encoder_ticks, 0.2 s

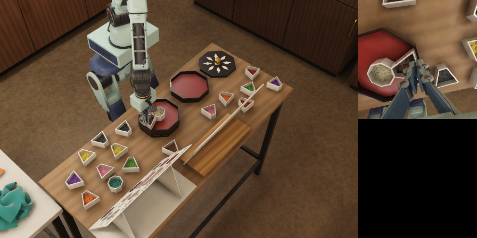R joints 21 31 -14 121 14 31 -45, 372 -219 92, -1 1 -100, 1 -100 -1, 2. Torso joints 413. Base. Camera 1196 -950 1479, -41 47 -78, 75 66 1
2285,2400,1892,3422,2203,2396,1537,2,413,0,0,2048

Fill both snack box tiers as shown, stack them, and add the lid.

2290,2408,1897,3422,2207,2385,1533,0,413,0,0,2048
